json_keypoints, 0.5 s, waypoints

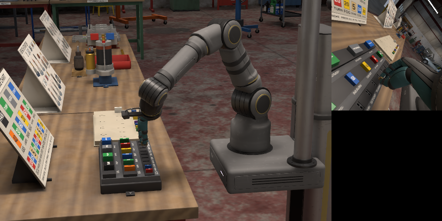R 417 119 71, 0 -8 -100, 5 -100 8, 0, tips 13 33 104, 20 47 105, 6 46 105. Base. Camera 534 1672 628, -11 -95 -29, -99 12 -1
{"arm": {"points": [417.1, 127.8, 190.9, 417.0, 128.8, 70.5, 417.9, 108.9, 72.0], "thumb": [12.6, 33.5, 104.1], "index": [19.8, 46.6, 105.2], "middle": [5.9, 45.7, 105.5]}, "base": [0.0, 0.0, 0.000]}

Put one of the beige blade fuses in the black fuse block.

{"arm": {"points": [416.8, 213.3, 174.1, 416.7, 214.3, 53.6, 417.8, 194.1, 55.2], "thumb": [14.8, 50.9, 97.1], "index": [18.2, 38.7, 102.3], "middle": [4.7, 37.4, 100.7]}, "base": [0.1, 0.2, -0.001]}
